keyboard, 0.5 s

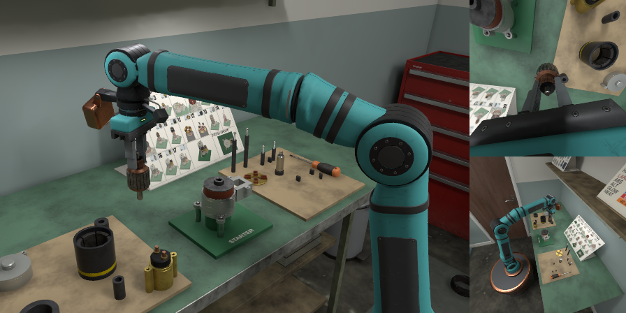R -213 451 891, 0 100 0, -38 0 -92, 27. Base. Camera 654, 2 44 90, 100 -4 0

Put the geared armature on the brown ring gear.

> d107 r38 w17 e4 x12
